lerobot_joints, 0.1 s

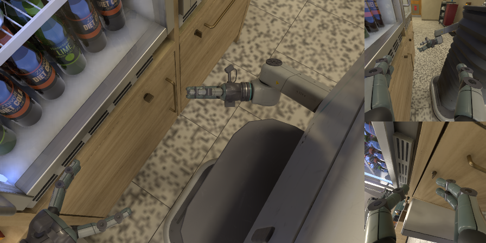R joints -26 -1 19 92 118 -61 33, 356 -222 692, 82 57 1, 25 -34 -91, 54, tips 0 -42 146, 12 30 147, -12 30 147. L joints -11 36 -2 121 102 -80 13, 350 151 873, -8 -94 -33, -100 9 -1, 126, tips 0 75 145, 12 -74 147, -12 -74 147. Torso joints 287. Camera 166 107 1475, 19 -28 -94, -83 -56 0
{"right_j1.pos": -25.8, "right_j2.pos": -0.6, "right_j3.pos": 18.8, "right_j4.pos": 91.6, "right_j5.pos": 117.8, "right_j6.pos": -60.7, "right_j7.pos": 32.8, "right_grip.pos": 43, "right_thumb_x.pos": 0.0, "right_thumb_y.pos": -41.9, "right_thumb_z.pos": 145.9, "right_index_x.pos": 11.5, "right_index_y.pos": 29.7, "right_index_z.pos": 146.9, "right_middle_x.pos": -11.5, "right_middle_y.pos": 29.7, "right_middle_z.pos": 146.9, "left_j1.pos": -10.8, "left_j2.pos": 35.7, "left_j3.pos": -1.7, "left_j4.pos": 121.0, "left_j5.pos": 102.5, "left_j6.pos": -80.0, "left_j7.pos": 12.6, "left_grip.pos": 100, "left_thumb_x.pos": 0.0, "left_thumb_y.pos": 75.2, "left_thumb_z.pos": 145.4, "left_index_x.pos": 11.5, "left_index_y.pos": -74.1, "left_index_z.pos": 146.5, "left_middle_x.pos": -11.5, "left_middle_y.pos": -74.1, "left_middle_z.pos": 146.5, "t1.pos": 287.1}

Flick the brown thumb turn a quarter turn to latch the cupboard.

{"right_j1.pos": -21.5, "right_j2.pos": -3.4, "right_j3.pos": 16.2, "right_j4.pos": 86.0, "right_j5.pos": 118.5, "right_j6.pos": -55.7, "right_j7.pos": 41.4, "right_grip.pos": 32, "right_thumb_x.pos": 0.0, "right_thumb_y.pos": -29.9, "right_thumb_z.pos": 145.9, "right_index_x.pos": 11.5, "right_index_y.pos": 24.7, "right_index_z.pos": 146.9, "right_middle_x.pos": -11.5, "right_middle_y.pos": 24.7, "right_middle_z.pos": 146.9, "left_j1.pos": -10.8, "left_j2.pos": 35.7, "left_j3.pos": -1.7, "left_j4.pos": 121.0, "left_j5.pos": 102.5, "left_j6.pos": -80.0, "left_j7.pos": 12.6, "left_grip.pos": 100, "left_thumb_x.pos": 0.0, "left_thumb_y.pos": 75.2, "left_thumb_z.pos": 145.4, "left_index_x.pos": 11.5, "left_index_y.pos": -74.1, "left_index_z.pos": 146.5, "left_middle_x.pos": -11.5, "left_middle_y.pos": -74.1, "left_middle_z.pos": 146.5, "t1.pos": 287.1}
